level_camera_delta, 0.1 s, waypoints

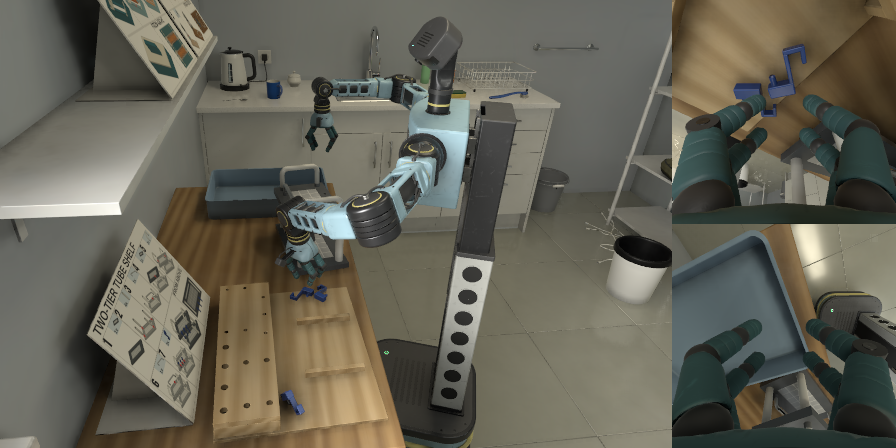R -39 645 1742, 0 100 0, 97 0 -24, 39, tips 18 -28 131, 19 28 131, -19 27 131, -19 -28 131. L -62 784 1102, 14 97 18, -77 0 63, 33, tips 19 25 132, 19 -24 131, -19 -25 131, -19 24 132. Base. Camera 859, 1 49 87, 100 -2 0

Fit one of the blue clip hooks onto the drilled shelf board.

R498500499500500500501i500500500m500500500r500500500 L498501498500500500501t500500500i500500500m500500500r500500500 B482486499
